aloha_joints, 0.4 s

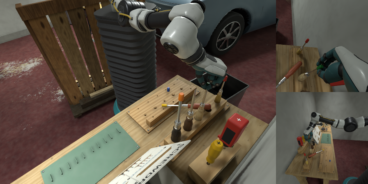R joints 59 32 44 50 -82 -54, 616 -465 225, 5 4 -100, 84 54 6, 0, tips 15 39 123, 25 59 127, 6 47 124, -10 43 56, -22 41 51. Torso joints 432. Base. Camera 654 -923 598, -43 60 -68, 85 51 -9
[1.025, 0.562, 0.764, 0.871, -1.427, -0.944, 0.00, 0.015, 0.039, 0.123, 0.025, 0.059, 0.127, 0.006, 0.047, 0.124, -0.010, 0.043, 0.056, -0.022, 0.041, 0.051, 0.432, 0.000, 0.000, 0.000]

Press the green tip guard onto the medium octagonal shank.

[1.022, 0.562, 0.767, 0.871, -1.426, -0.943, 0.29, 0.015, 0.028, 0.124, 0.024, 0.070, 0.125, 0.006, 0.072, 0.125, -0.010, 0.041, 0.062, -0.021, 0.040, 0.056, 0.432, 0.000, 0.000, 0.000]
